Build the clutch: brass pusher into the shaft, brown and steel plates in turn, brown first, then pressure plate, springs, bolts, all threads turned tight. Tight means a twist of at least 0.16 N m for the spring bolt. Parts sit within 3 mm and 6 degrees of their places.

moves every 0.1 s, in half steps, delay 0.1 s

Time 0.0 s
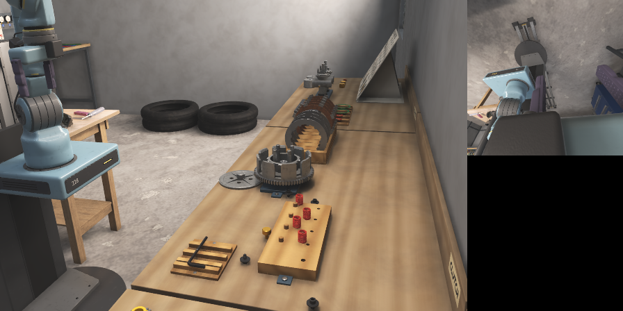C520 R396546493500600500469500405072e359481563

hold
B504500500
B514500500
B528500500
B541500500
B550500501
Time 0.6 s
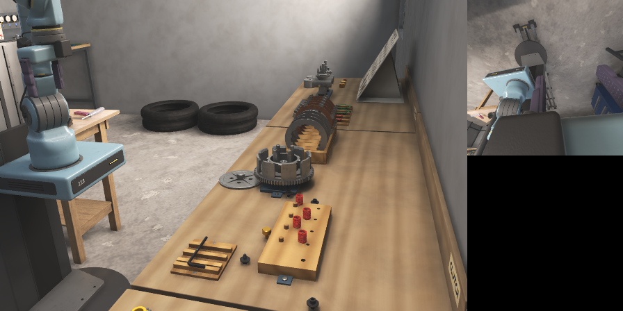C520 R406546489500600500469500405072e369481559

B555500501
B558500500
B556500500
B550500501
B541500501
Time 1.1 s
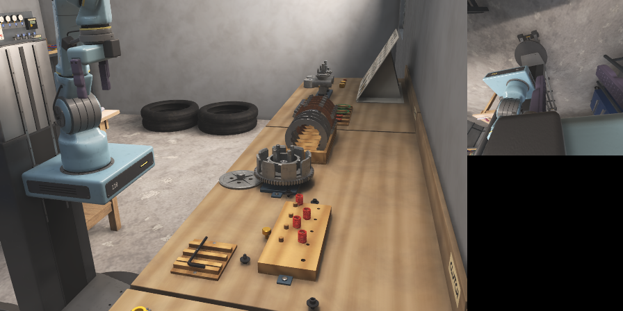C520 R435546480500600500469500405072e398481550

B530500500
hold
B501500497
B498500489
B499500475
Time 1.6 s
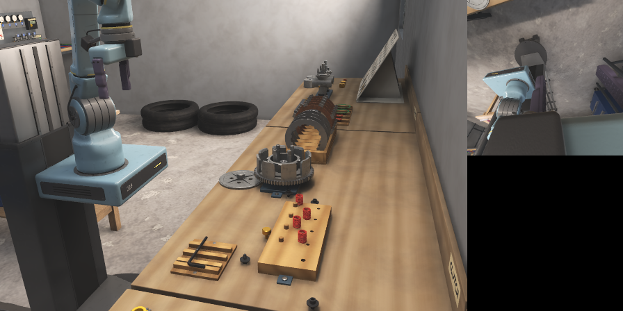C520 R441546477500600500468500405072e405481547

B500500461
B500500449
B501500440
B501500433
B500500428
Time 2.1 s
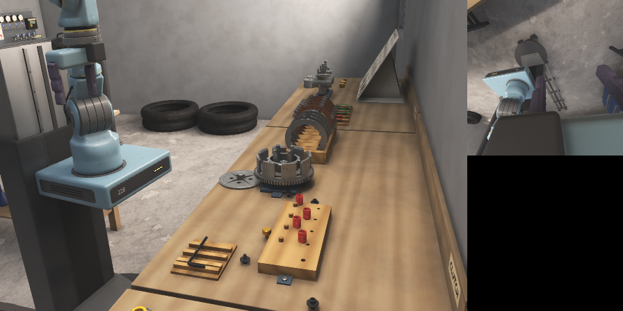C520 R421546466500600500449500414072e400481542

B500500426
B500500428
B500500434
B500500441
B500500449
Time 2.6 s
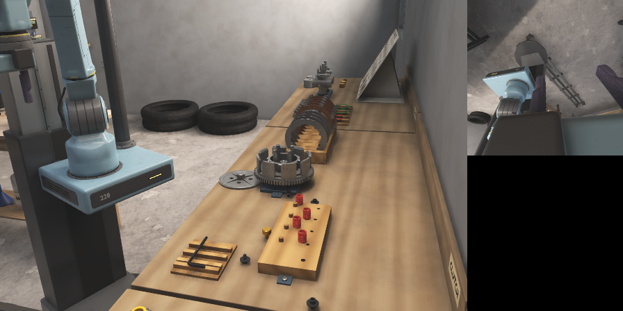C520 R393546458501600500429501430072e392481537

B500500461
B500500475
B500500489
hold
hold
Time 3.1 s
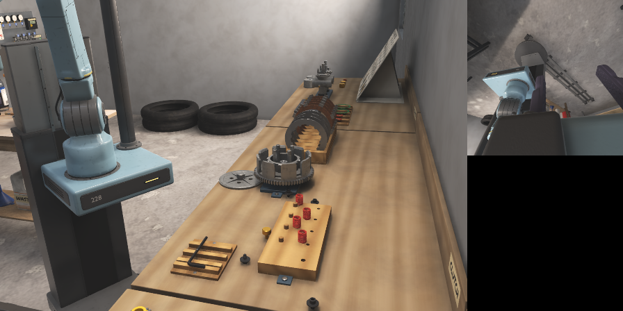C520 R383546457501600500423500436072e389481536

hold
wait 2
R501500498
R508504496502498501500
R519508491502496504500
R528512486501494506500
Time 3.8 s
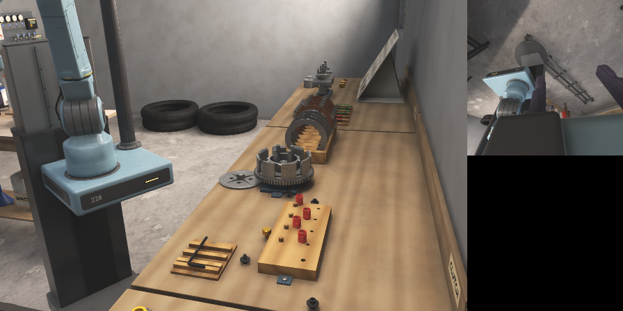C520 R384546456500600501424500435072e390481535

R539518481502492507500
R548522478504490508500e511510468
R559526474504486508500e510512463
R566530474504486508500e514514461
R578536475504484508500e519516457
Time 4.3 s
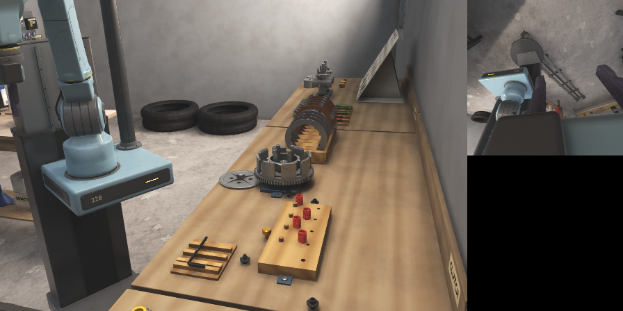C520 R397552451492600503431497428072e393484526

R587540477501482508500e522518454
R593540479501482506500e522520454
R599542481501482506500e524524451
R602544486500480503500e524528451
R605544493500480500500e521530451
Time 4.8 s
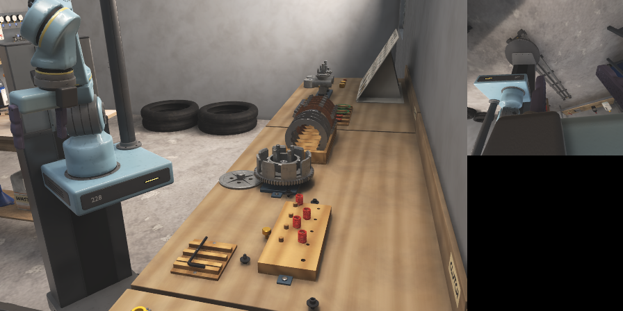C520 R422563444485599503444494417072e400490512

R603540499500482497500e520530453
R602536503499484494500e520530455
R601534508499484494500e521530458
R596530511500486493500e518530459
R591524515500488490500e515530463
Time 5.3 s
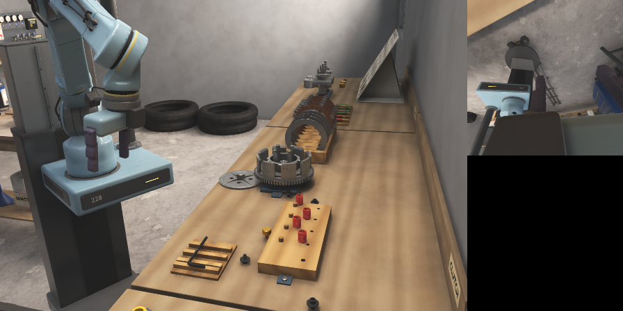C520 R451573445487599500459495409072e405499500

R580520517500490490500e513528470
R573514516500492490500e513526472
R564512515500492490500e511522476
R552508514500494490500e507520480
R540504512502496491500e505516484
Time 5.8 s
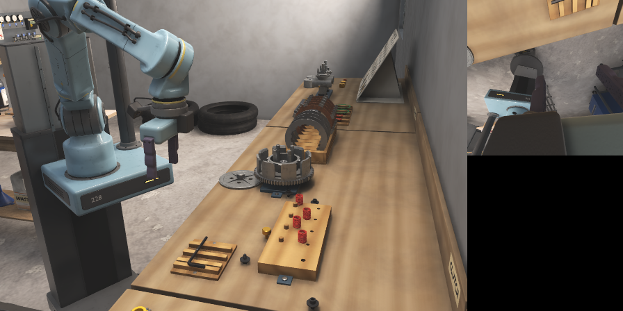C520 R471578449496600499467498406072e409506493

R530504510e504512488
R520502507501498496500e503508492
Re500504497
R501500498
hold
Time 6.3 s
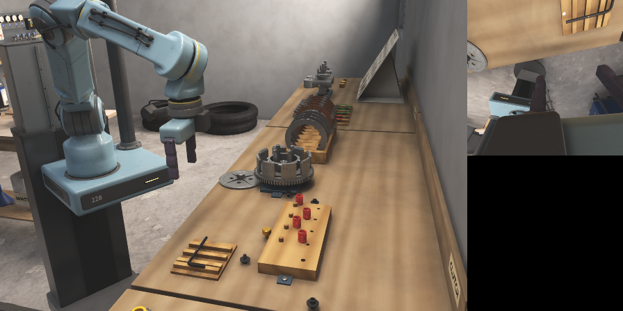C520 R477578451500600500469500405072e409508491

hold
hold
R511506498
R524512495500500500460
R545522486500500500460
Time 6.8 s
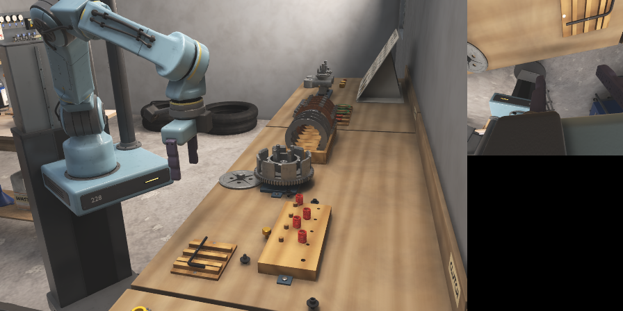C520 R480580450500600500469500405071e411509490

R564528480500502500460
R579530477500502500463
R585528476
R582540476
R573556479
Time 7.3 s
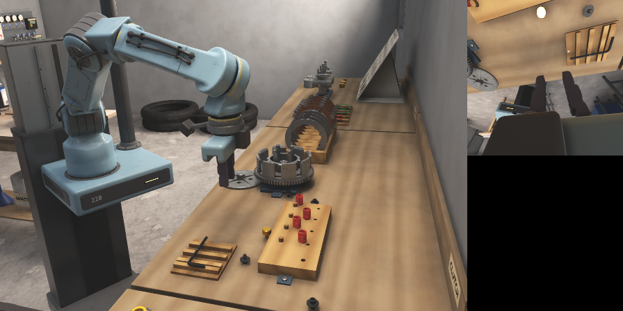C520 R501588444500600500469500405025e431526485

R556566484
R544568488
R527550490499502502500
R516530495
R508514499498500499500
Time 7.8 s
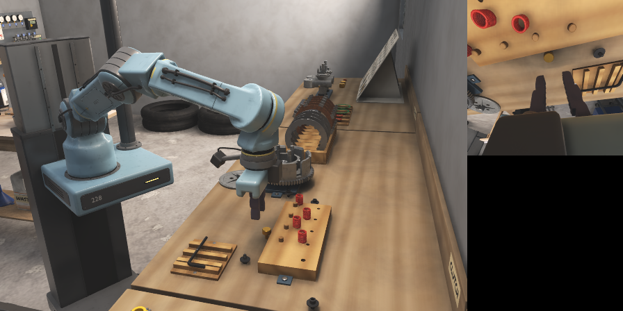C520 R511602441499600500468500405025e443541484

hold
hold
hold
R504508498
R508520496
R512534494
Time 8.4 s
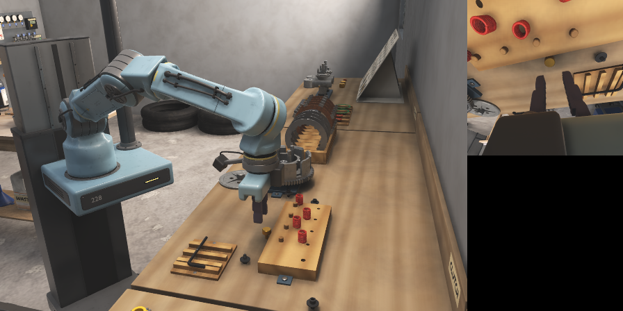C520 R512604440500600500468500405025e444543483

R515542493
R509534494
R502522497e499518492
hold
hold
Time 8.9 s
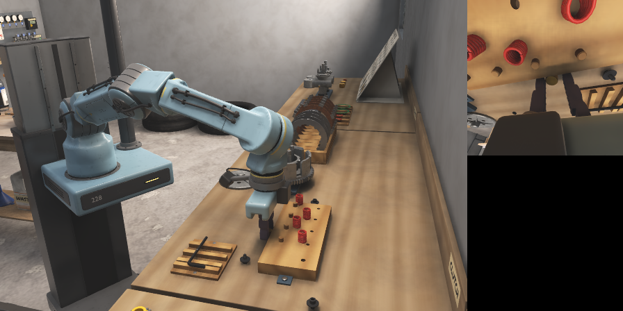C520 R514613439500600500468500405025e446550482

R500498500
R500500500500500500486
hold
R500500500
hold
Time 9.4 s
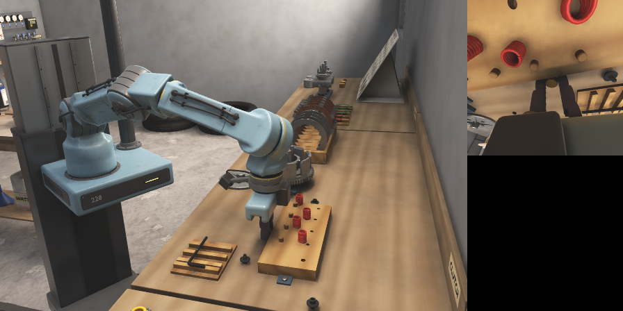C520 R514613439500600500468500405018e446550482

hold
hold
R500500500500500500490
hold
hold
hold
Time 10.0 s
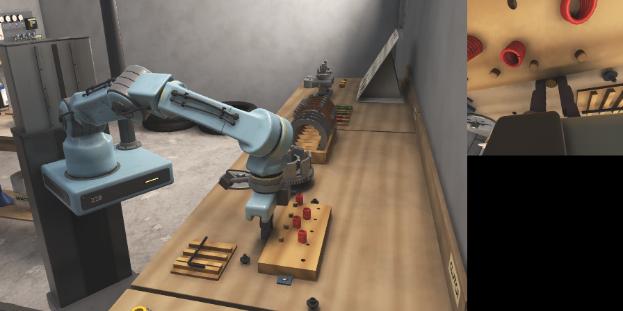C520 R514613439500600500468500405017e446550482

hold
R500486500
R500468500
R500442500
R500422500
R502408511
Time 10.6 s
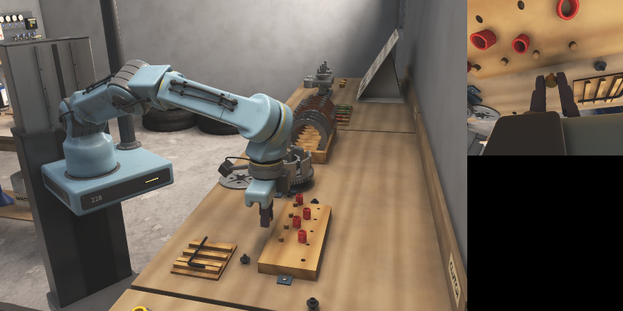C520 R514601439500600500468500405017e447545485

R507410528
R514432555
R519458581
R520476597
R522486601e488450526
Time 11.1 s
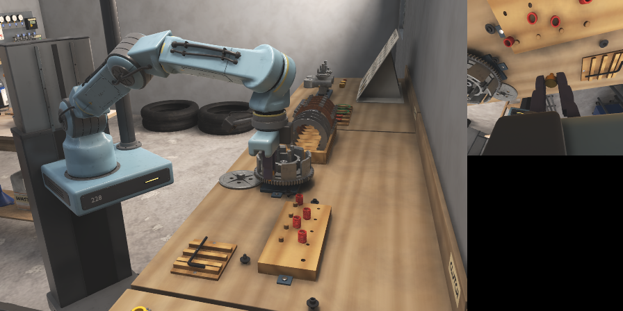C520 R518585456500600499468499405017e446530493

R522492601
R521494600
R523494604
R522498601
R522500598
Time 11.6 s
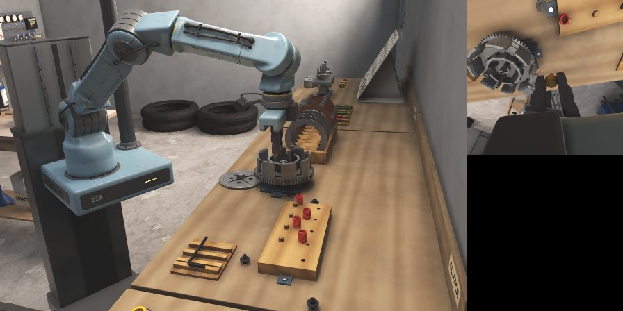C520 R524583484500600499468499405017e446520501

R522502598
R522510595
R518518580e516500522
R510524550
R503526517
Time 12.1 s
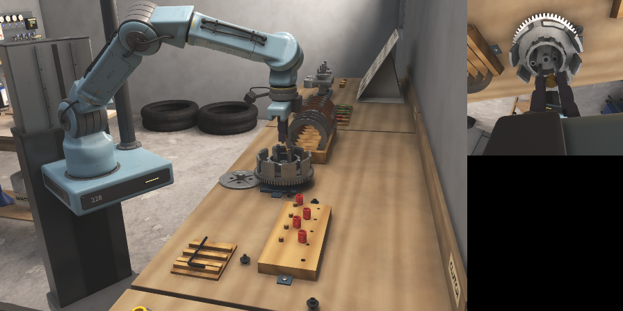C520 R529587506500600499468499405017e450518509

R500516503
hold
hold
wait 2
R498504499
R498506499
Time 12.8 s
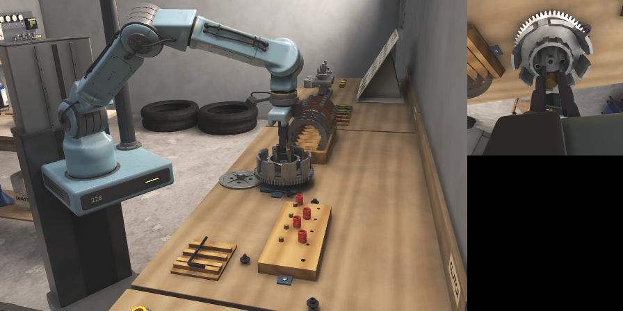C520 R529589506500600499468499405017e450519508

R500506500
R500506500
R500510500
R500510497
R500510497502498501500
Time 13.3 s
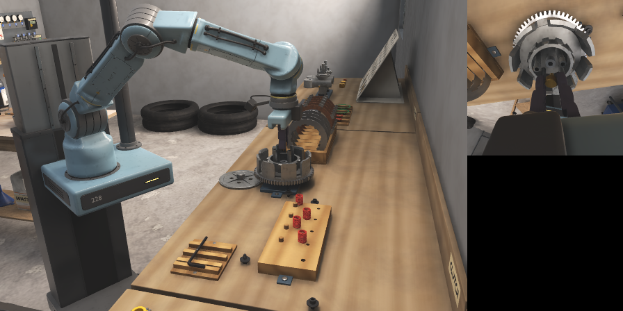C520 R529592506500600499468499405017e451519508

R498510499
R500510500
R500510500
R498510499
R498510499
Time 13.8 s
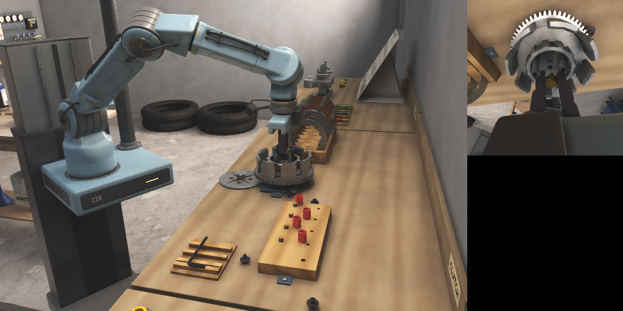C520 R529595506499600500469500405017e451521507

R500510500
R500510500
R500510500
R498510499
R500510500
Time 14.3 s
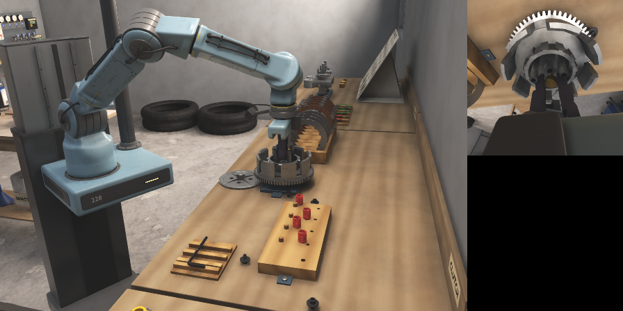C520 R529597506499600500469500405017e451522506

R500510500
R500510500
R500510500
R499514502
R500500500
